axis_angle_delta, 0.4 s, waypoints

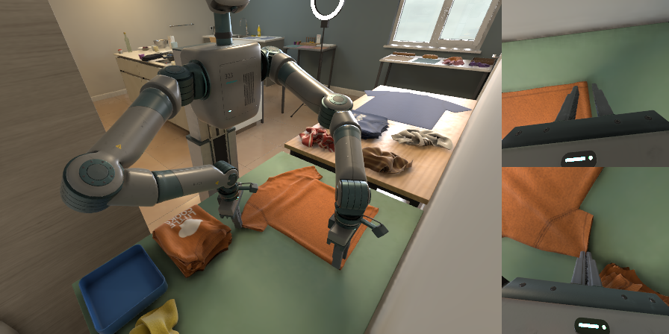R 338 -249 23, 0 14 -99, 51 -85 -12, 3. L 690 -145 44, 6 0 -100, 4 -100 1, 33. Base. Camera 806 -623 699, -59 57 -57, 71 70 -4

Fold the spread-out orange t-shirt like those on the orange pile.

right position: 0.0 0.0 0.0; rotation: -0.69 0.15 -0.71 0.1; gripper: 0.1
left position: 0.0 -0.1 -2.4; rotation: 0.39 -0.91 -0.14 0.5
base: 0.0 0.0 0.0
